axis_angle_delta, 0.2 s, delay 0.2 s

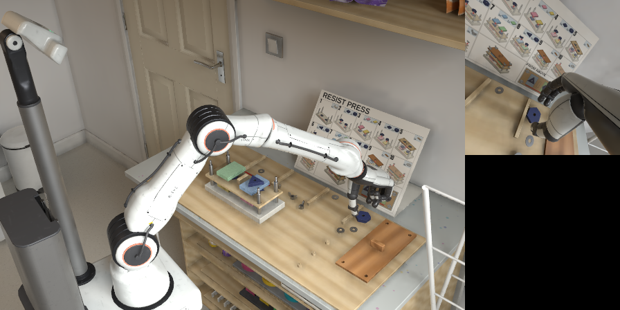R 774 -138 64, 0 1 -100, 100 3 0, 56, tips 21 28 177, 33 105 178, 9 105 178, -14 57 93, -30 56 85. Base. Camera -289 -1033 1185, 45 69 -56, 82 -58 -5

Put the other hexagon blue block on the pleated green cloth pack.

position: 0.0 0.0 -0.6; rotation: -0.62 -0.20 -0.76 0.5; thumb: 0.0 0.0 0.0; middle: 0.0 0.0 0.0; ring: 0.0 0.0 0.0; little: 0.0 0.1 -0.1
